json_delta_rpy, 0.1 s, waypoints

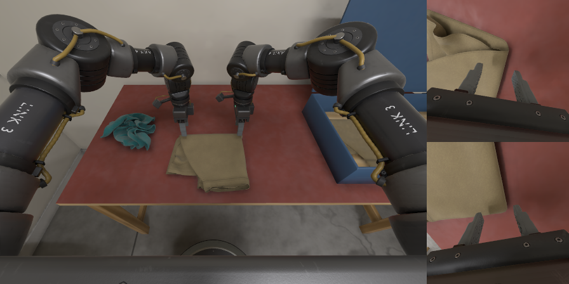R 602 -108 64, -12 -1 -99, 99 0 -12, 57. L 599 119 64, -13 0 -99, 99 1 -13, 56. Base. Head 0 52. Camera 125 0 577, 62 0 -79, 0 -100 0

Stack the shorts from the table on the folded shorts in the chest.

{"right": {"position": {"x": 0.3, "y": -0.8, "z": -0.2}, "rotation": {"roll": 0.5, "pitch": -0.2, "yaw": 0.0}}, "left": {"position": {"x": -0.9, "y": 0.6, "z": 0.2}, "rotation": {"roll": -0.2, "pitch": -0.3, "yaw": -0.2}}, "base": {"forward": 0.2, "left": 0.0, "turn_left": 0.0}, "head": {"pan": 0.2, "tilt": 0.0}}
